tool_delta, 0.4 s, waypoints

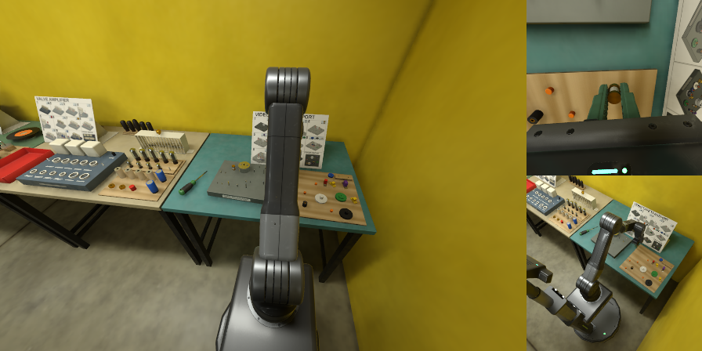R 139 609 693, 0 100 0, 11 0 99, 17. Base. Head 8 43. Camera 1527, 0 69 72, 100 0 0

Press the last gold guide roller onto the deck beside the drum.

R657494475500500500483 B500500500
